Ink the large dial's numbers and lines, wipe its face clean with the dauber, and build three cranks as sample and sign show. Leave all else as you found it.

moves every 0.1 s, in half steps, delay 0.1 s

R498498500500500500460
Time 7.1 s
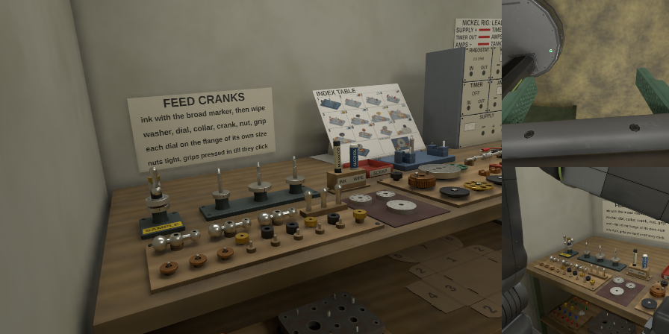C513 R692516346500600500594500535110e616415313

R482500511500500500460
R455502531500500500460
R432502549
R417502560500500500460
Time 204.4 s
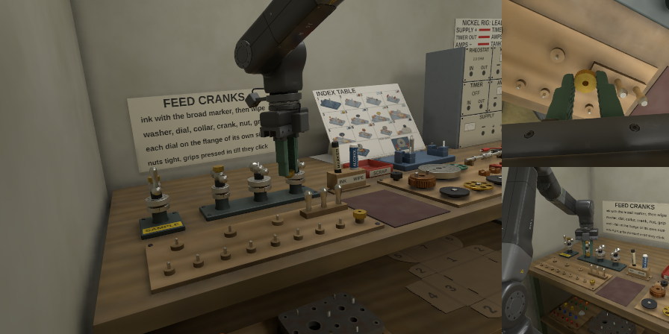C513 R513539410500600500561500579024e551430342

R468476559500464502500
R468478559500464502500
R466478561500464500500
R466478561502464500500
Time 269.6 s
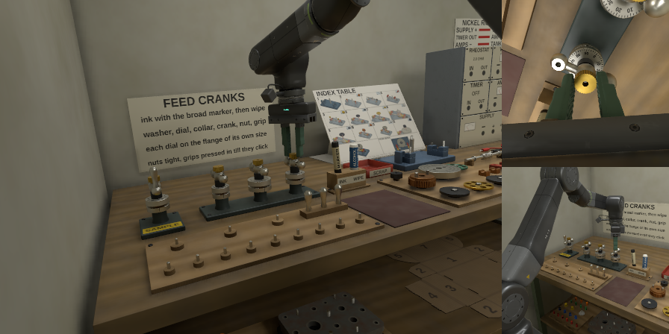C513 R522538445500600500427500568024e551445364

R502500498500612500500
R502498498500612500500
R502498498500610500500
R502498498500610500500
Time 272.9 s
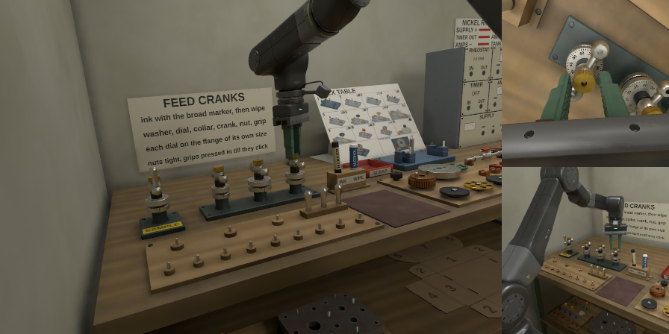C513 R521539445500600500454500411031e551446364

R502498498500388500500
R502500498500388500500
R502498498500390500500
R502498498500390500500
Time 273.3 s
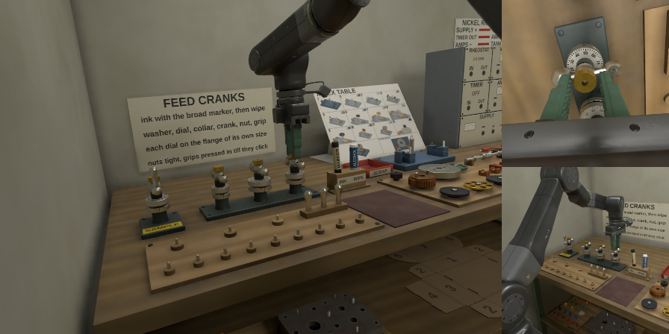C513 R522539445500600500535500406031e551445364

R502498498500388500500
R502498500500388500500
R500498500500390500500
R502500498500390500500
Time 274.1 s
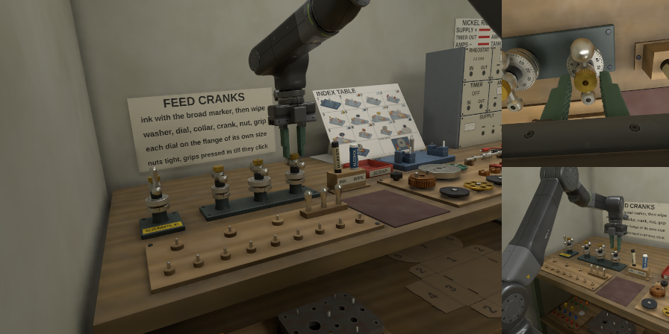C513 R522539445500600500590500544031e551445364

R502498498500390500500
R500498500500390500500
R500498500500388500500
R502498498500388500500
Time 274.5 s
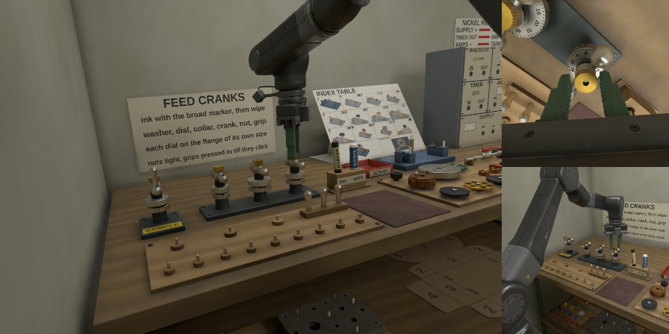C513 R522539445500600500528500596031e551445364

R502498498500390500500
R502498498500390500500
R502500498500390500500
R502498498500388500500
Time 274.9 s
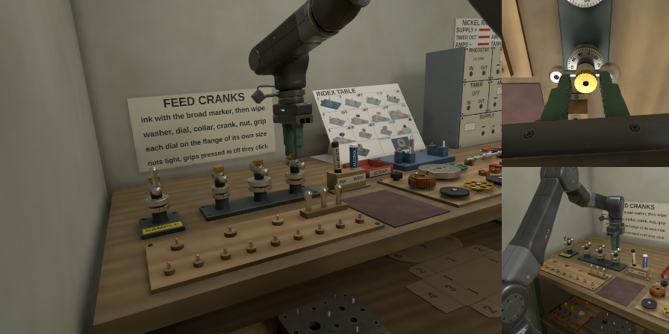C513 R522539445500600500448500585031e551445364

R502498500500388500500
R502498500500390500500
R502498498500390500500
R500498498500388502500
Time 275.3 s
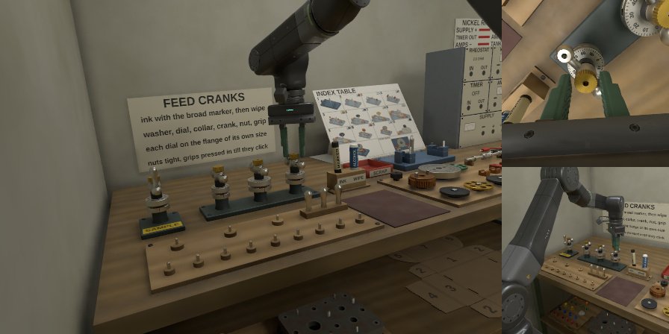C513 R522539445500600500402500519031e551446364

R500498498500414502500
R502498500500458500500
hold
hold
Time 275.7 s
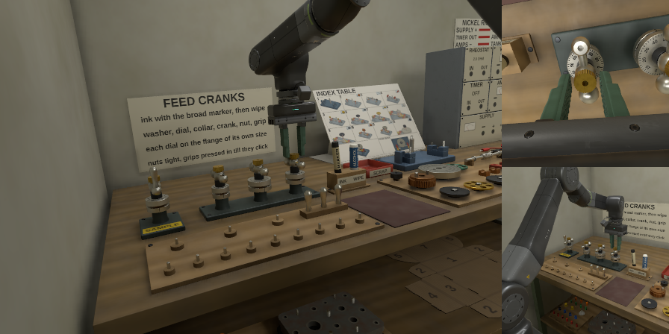C513 R522539445500600500405500469031e551446364

R502498498500502500483
hold
hold
hold
hold
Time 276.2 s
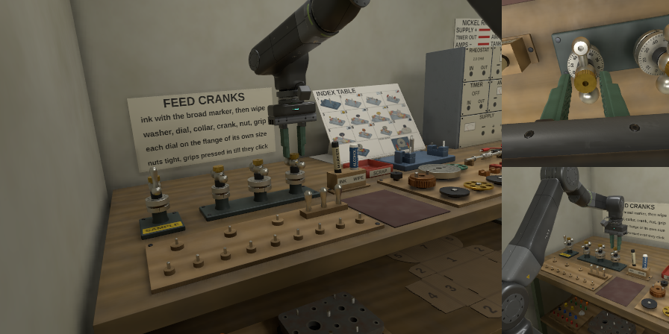C513 R522539445500600500405500470024e551446364

hold
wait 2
R500500498502540500500
R500500498502582500500
R502500498500598500500
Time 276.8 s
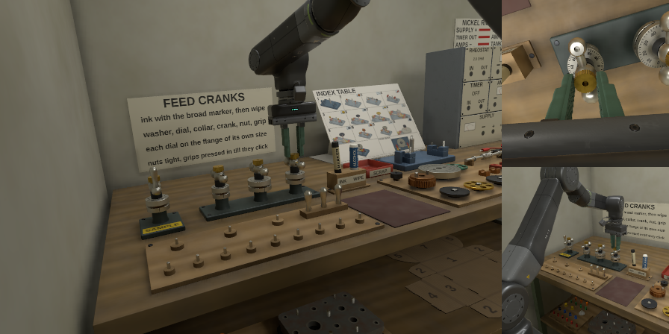C513 R522539445500600500401500490024e551445364

R502500498500600500500
R502500498500600500500
R502500498500600500500
R502500498500600500500
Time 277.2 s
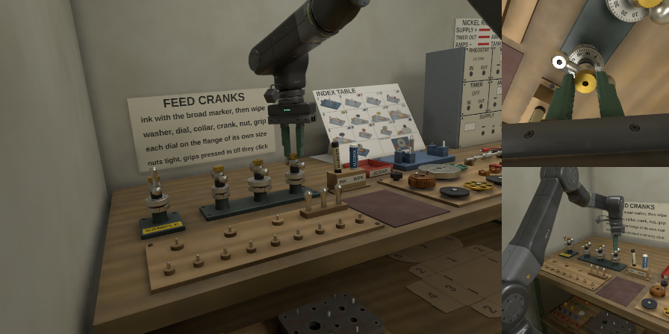C513 R522539445500600500420500560024e551445364

R502500498500600500500
R502500498500600500500
R502500498500600500500
R502500498500600500500
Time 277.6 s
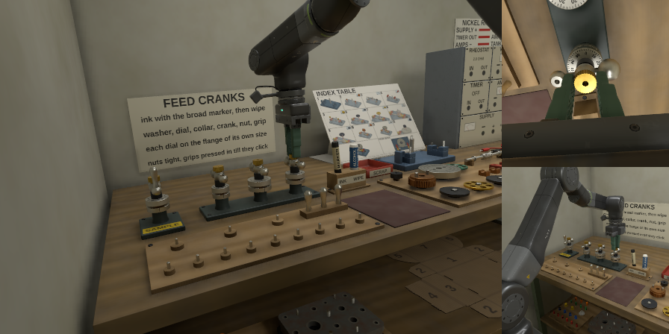C513 R522539445500600500483500599024e551446364

R502500498500600500500
R502500498500598500500
R502500498500598500500
R502500498500600500500
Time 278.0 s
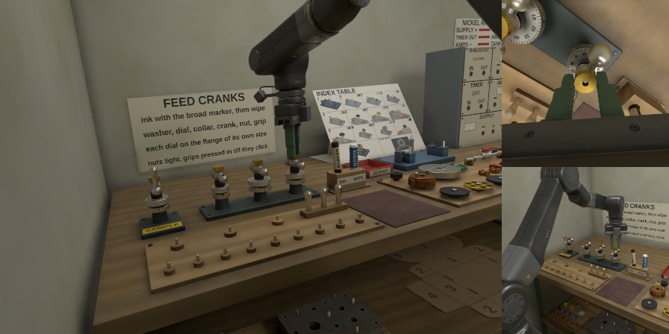C513 R522539446500600500554500584024e551446364

R501500496500600500500
R501500496500592500500
R501500496500584500500
R501500496500580500500
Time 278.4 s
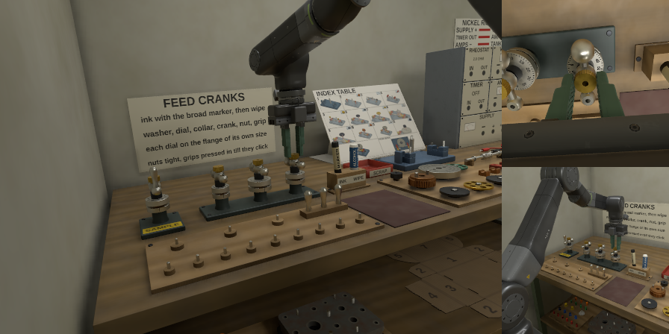C513 R522539446500600500596500528024e551445364

R501500496500580500500
R501500496498580500500
R501500496498580500500
R502500500500582500500
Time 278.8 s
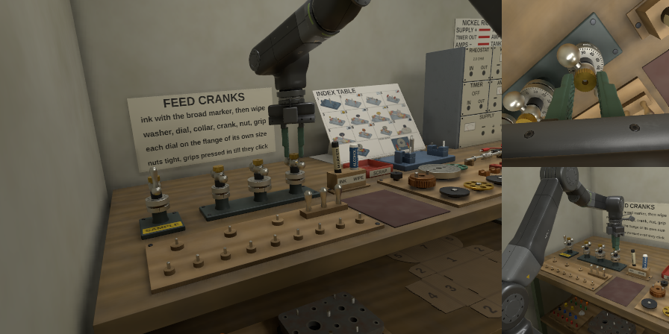C513 R522539445500600500595500470025e551445364

R502498500500576500500
R502498500500548500500
hold
R502498498
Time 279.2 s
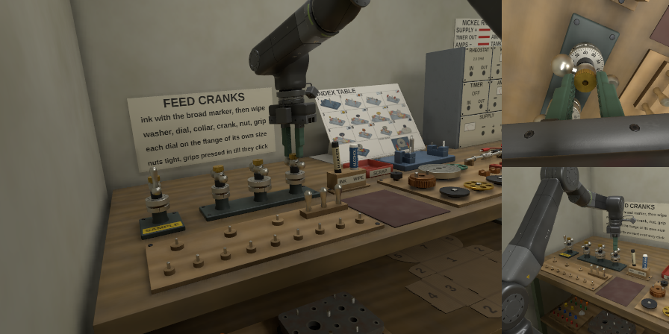C513 R522539445500600500574500433024e551446364

hold
R502498498500502500510
hold
hold
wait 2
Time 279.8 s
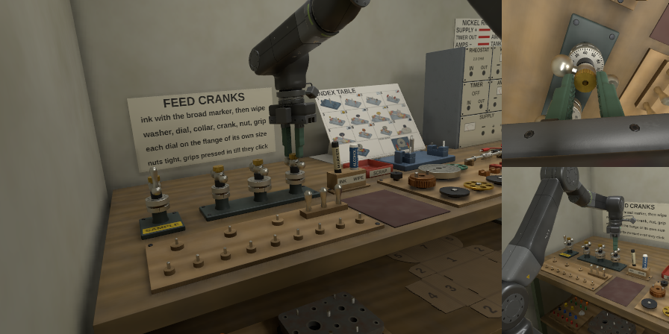C513 R522539445500600500574500432033e551445364

hold
hold
R502488498
R501476496500498500493
R500470490502484500500
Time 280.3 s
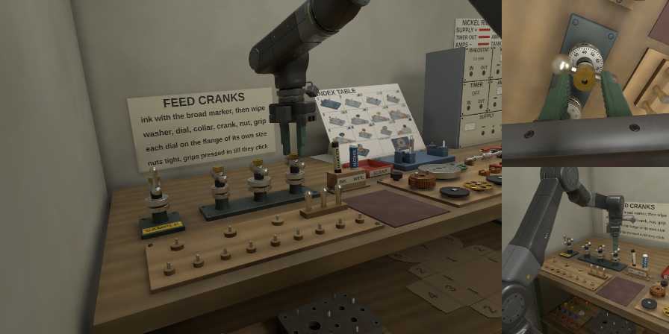C513 R522537445500600500574500432034e551445364

R502474479500470500500
R501486463500464500500
R502500453500462500500
R503506449500462500500
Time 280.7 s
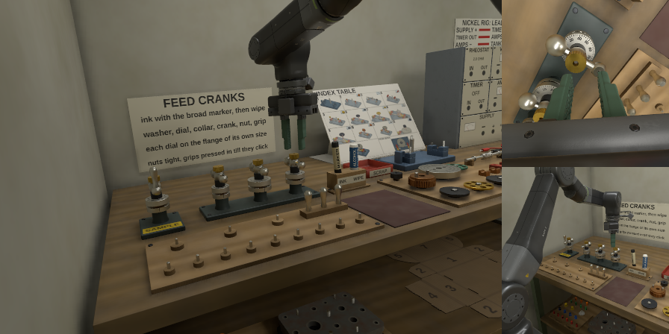C513 R522533440500600500587500450027e552441360

R505508450500462500500
R503510451500462500500
R501512449500462500500
R503514451500464500500
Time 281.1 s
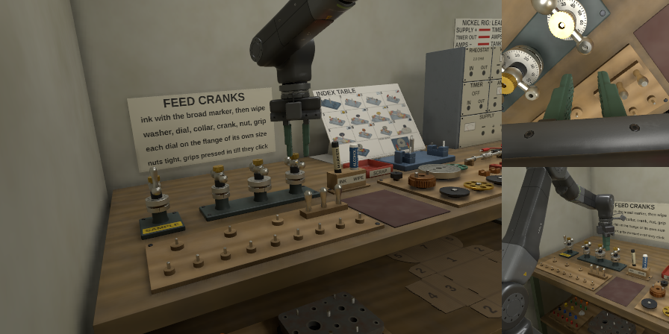C513 R522536429500600500597500477027e554435353

R503516451500464500500
R503518451498462500500
R503516451500462500500
R504516453500464500500
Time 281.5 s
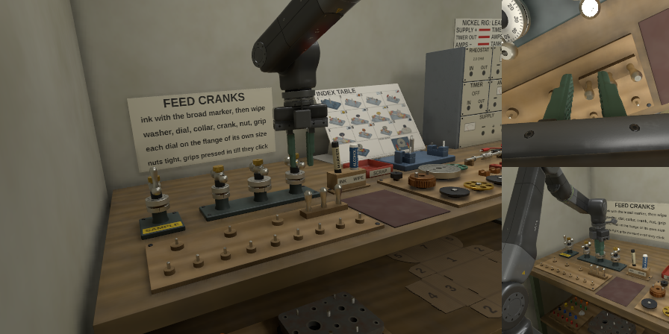C513 R523540419500600500600500505027e554432348

R502516453500464500500
R502516455500464500500
R503514459500468500500
R503508473500482500500
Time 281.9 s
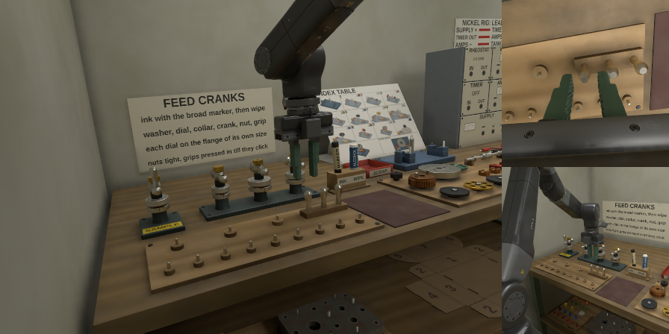C513 R523544409500600500595500532027e555429343

hold
hold
hold
R502516500
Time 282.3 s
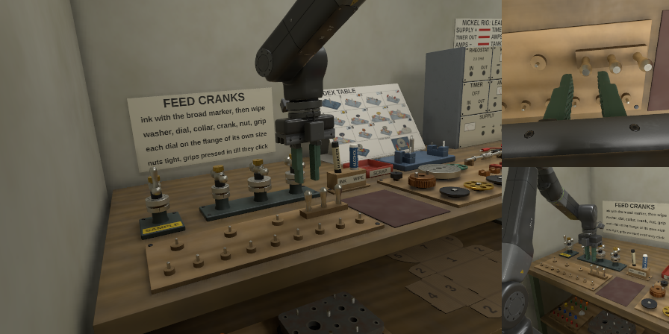C513 R523544407500600500593500537027e555428341

R502534500
R502542498
R504540497
R504526497
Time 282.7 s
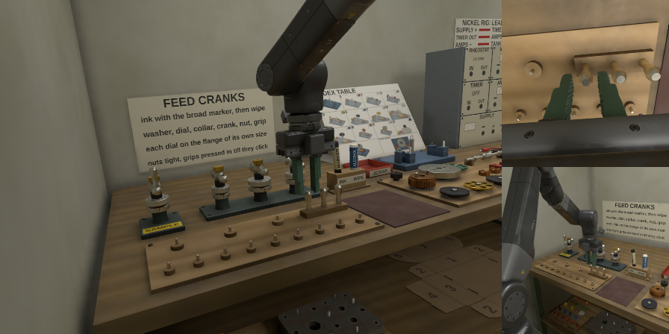C513 R523552407500600500593500537027e553430344

hold
R500500498
R500500498500500500482
hold
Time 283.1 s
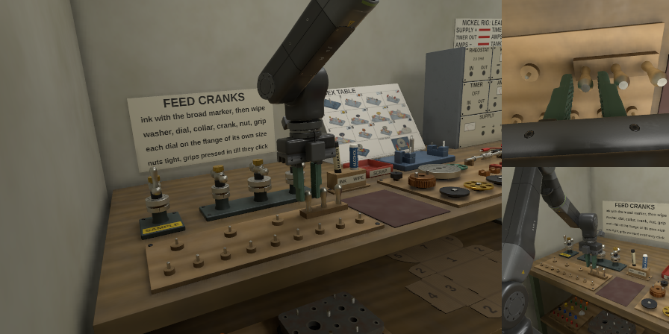C513 R523554407500600500593500536027e551432345

R502498500
hold
hold
hold
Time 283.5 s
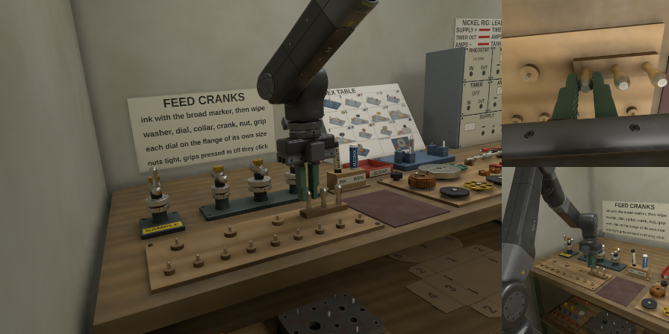C513 R523554407500600500593500537015e551432346

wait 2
R502486498
R496470501
R471454507
R442444517
R419442523
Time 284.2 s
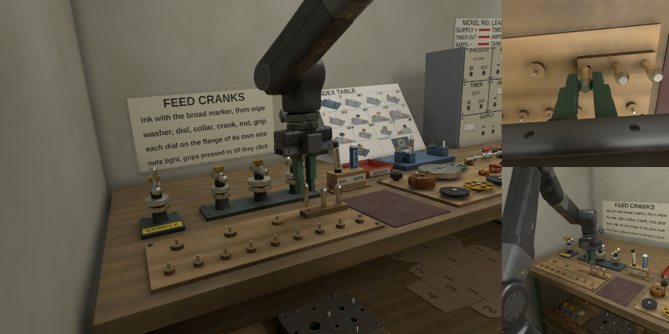C513 R520549407500600500593500536015e552430344

R409448525
R405454525
R405454525
R407452525
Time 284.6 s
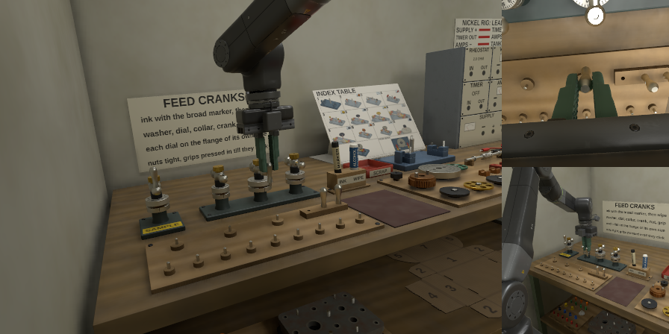C513 R501537413500600500593499536015e545434344

R411454524
R426468519
R446482514
R473492507
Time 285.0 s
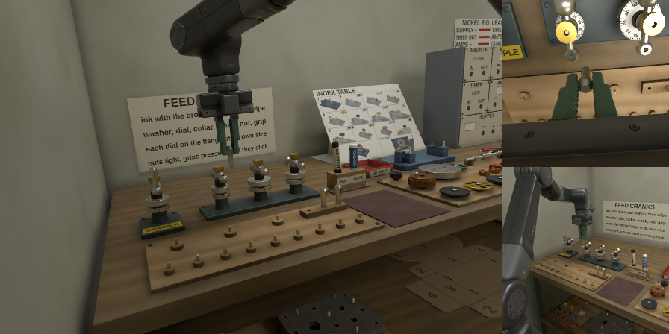C513 R482528418501600500593499537015e535442347

R494496503
hold
hold
hold
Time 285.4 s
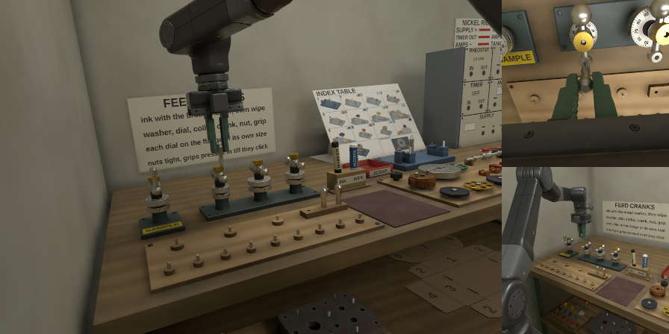C513 R478528419500600500593500537015e533445348

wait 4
R504514499500500502500
R504528499499500504500
R504526499
R504514499
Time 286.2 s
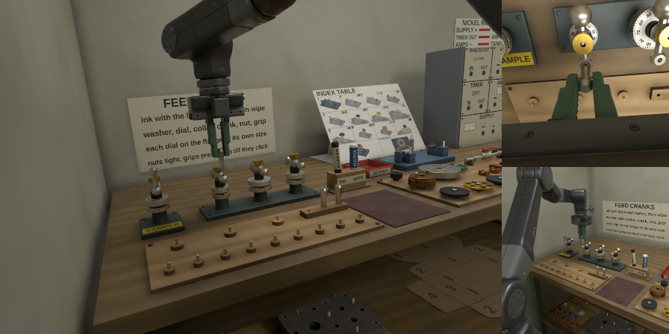C513 R478531419499600500593501537015e533445349

R502510498
R502510500
R502506500
hold
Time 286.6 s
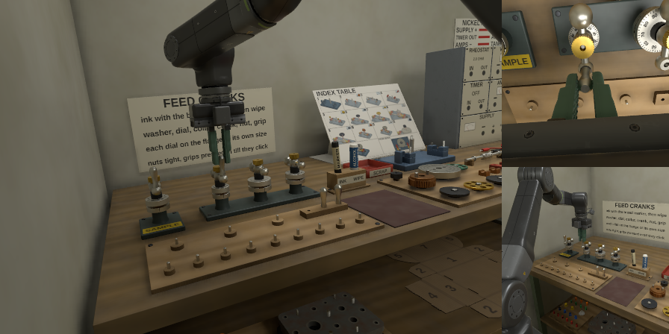C513 R478534419498600500593502537015e532446350

hold
R502498500
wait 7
R502498500500500500510
hold
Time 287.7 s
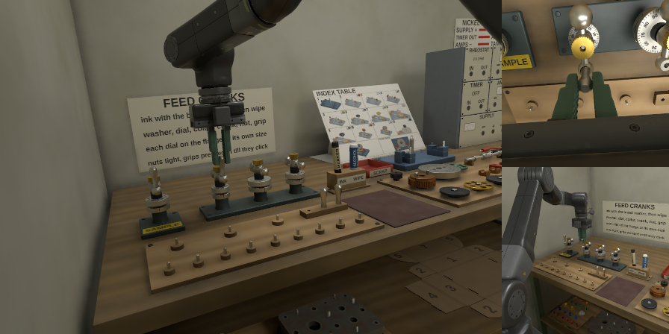C513 R478534419499600499593502537015e532446350

hold
hold
hold
hold
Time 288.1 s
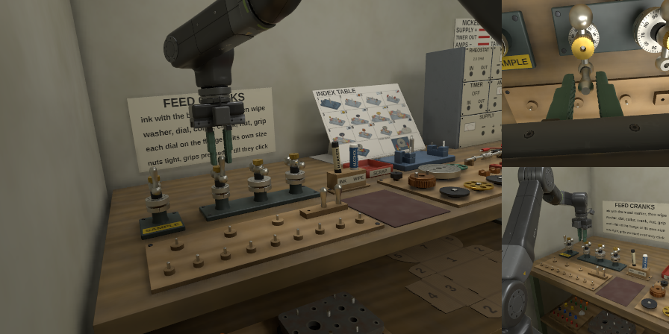C513 R478534420499600499593501537025e532446350

R504492497
R504474497
R511460496
R539464493502500500503
